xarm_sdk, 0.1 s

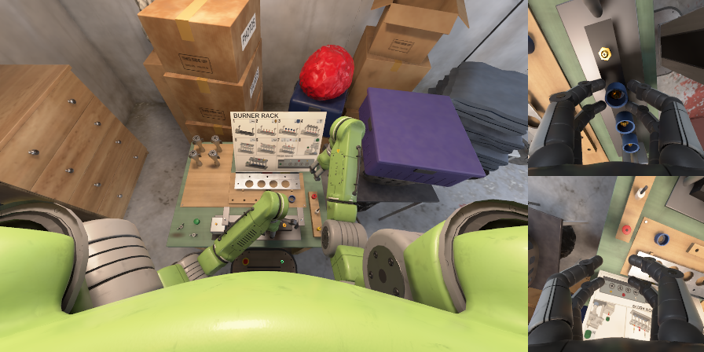R 455 -247 154, 0 0 -100, -35 94 0, 35, tips 19 -26 146, 18 26 147, -18 26 147, -18 -26 146. L 263 -28 52, 0 0 -100, -96 27 0, 30, tips 18 23 146, 18 -23 146, -18 -23 146, -18 23 146. Base. Head 0 62. Camera 96 -1 806, 47 0 -88, 0 -100 0
right.set_servo_cartesian([455.0, -247.3, 154.1, 179.9, -0.2, -159.8])
right.set_gripper_position(238)
right.move_thumb(18.7, -25.7, 146.2)
right.move_index(18.4, 25.7, 146.8)
right.move_middle(-18.4, 26.1, 146.8)
right.move_ring(-18.4, -26.1, 146.4)
left.set_servo_cartesian([263.1, -27.8, 52.2, 180.0, 0.1, -105.6])
left.set_gripper_position(200)
left.move_thumb(18.4, 23.0, 146.1)
left.move_index(18.4, -22.7, 145.9)
left.move_middle(-18.4, -22.5, 146.0)
left.move_ring(-18.4, 22.6, 145.9)
base.move(0.0, 0.0, 0.0)
head.move(-0.1, 62.0)

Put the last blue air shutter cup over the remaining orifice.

right.set_servo_cartesian([454.1, -244.7, 151.9, 180.0, 0.2, -161.8])
right.set_gripper_position(236)
right.move_thumb(18.7, -25.8, 146.2)
right.move_index(18.4, 25.8, 146.7)
right.move_middle(-18.4, 26.3, 146.7)
right.move_ring(-18.4, -26.2, 146.3)
left.set_servo_cartesian([263.3, -27.9, 52.3, 180.0, 0.1, -105.6])
left.set_gripper_position(203)
left.move_thumb(18.3, 23.7, 146.0)
left.move_index(18.4, -22.7, 146.4)
left.move_middle(-18.4, -22.9, 146.5)
left.move_ring(-18.4, 23.1, 146.4)
base.move(0.0, -0.1, 0.0)
